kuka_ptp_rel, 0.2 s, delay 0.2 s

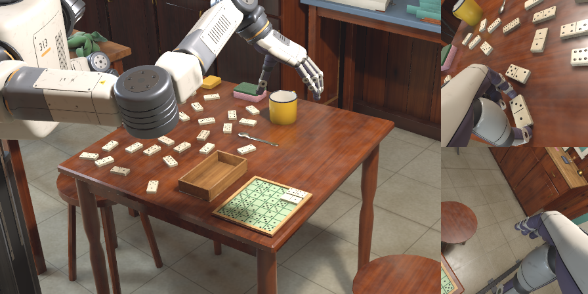R joints 90 14 -76 86 -126 91 -113, 624 17 375, 0 0 -100, 100 0 0, 96, tips 15 -12 123, 21 106 124, 4 106 125, -13 107 122, -28 104 102. L joints -48 8 57 109 73 -59 -55, 136 525 15, 2 0 -100, -100 -6 -2, 32, tips 15 -13 125, 15 -76 125, 6 -43 74, -10 -40 66, -22 -39 59. Torso joints 736. Base. Camera 687 -1289 983, -14 86 -49, 99 13 -5

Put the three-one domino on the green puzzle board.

R: PTP_REL {A1 -0.02, A2 0.16, A3 0.03, A4 0.18, A5 0.02, A6 0.00, A7 0.03}
L: PTP_REL {A1 -1.23, A2 0.39, A3 0.73, A4 3.25, A5 -0.26, A6 -1.30, A7 2.81}
L: GRIP(14.6)
L: SET_thumb({thumb_x 0.9, thumb_y -3.1, thumb_z -0.3})
L: SET_index({index_x 0.2, index_y 1.6, index_z -0.1})
L: SET_middle({middle_x 0.0, middle_y 0.0, middle_z -1.2})
L: SET_ring({ring_x 0.0, ring_y 0.0, ring_z -1.1})
